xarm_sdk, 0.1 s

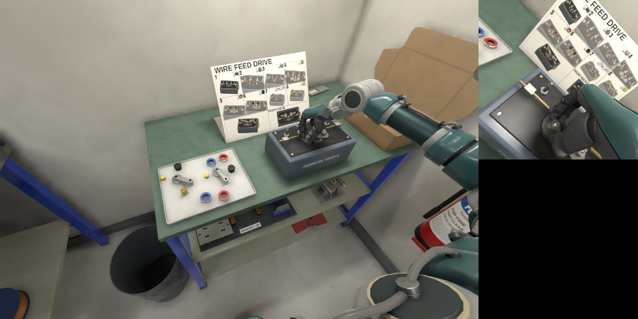R 536 -441 984, -1 0 -100, 98 19 -1, 13, tips 14 30 125, 24 58 126, 6 59 125, -10 43 56, -22 42 51. Camera 126 -34 1441, 63 -24 -74, -36 -93 0
arm.set_servo_cartesian([536.1, -441.3, 983.5, -179.6, 0.1, 100.9])
arm.set_gripper_position(117)
arm.move_thumb(14.2, 30.3, 124.6)
arm.move_index(23.8, 58.3, 125.5)
arm.move_middle(5.5, 58.8, 124.5)
arm.move_ring(-10.0, 43.2, 55.6)
arm.move_little(-21.9, 42.1, 50.7)

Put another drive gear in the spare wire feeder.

arm.set_servo_cartesian([536.3, -440.0, 989.4, -179.5, 0.1, 100.3])
arm.set_gripper_position(135)
arm.move_thumb(14.2, 28.9, 124.5)
arm.move_index(23.7, 60.2, 125.5)
arm.move_middle(5.5, 60.2, 124.5)
arm.move_ring(-10.2, 43.5, 55.5)
arm.move_little(-21.5, 42.1, 50.7)
